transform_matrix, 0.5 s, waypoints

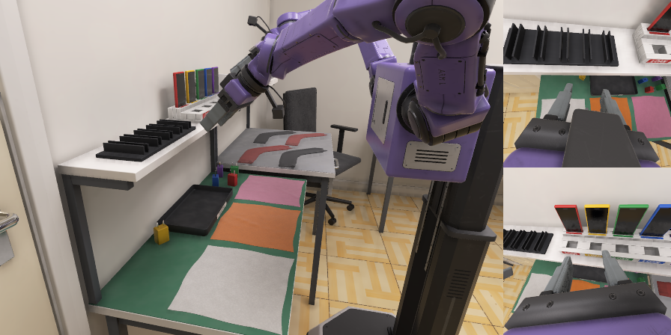R 554 -109 1191, 76 20 -61, 27 -96 2, 54. L 534 181 1097, 69 -14 -71, -20 -98 0, 54. Base. Camera 310 873 1254, 18 -92 -35, -98 -19 2
right matrix: 0.588 0.266 0.764 0.554 0.180 -0.964 0.196 -0.109 0.789 0.023 -0.614 1.191; gripper: 0.054
left matrix: 0.694 -0.196 0.693 0.534 -0.139 -0.981 -0.138 0.181 0.706 -0.001 -0.708 1.097; gripper: 0.054
base: 0.000 0.000 0.000

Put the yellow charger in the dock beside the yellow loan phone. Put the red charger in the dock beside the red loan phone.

right matrix: 0.588 0.313 0.746 0.536 0.213 -0.950 0.230 -0.121 0.781 0.024 -0.625 1.189
left matrix: 0.694 -0.195 0.693 0.534 -0.139 -0.981 -0.137 0.182 0.706 -0.001 -0.708 1.096
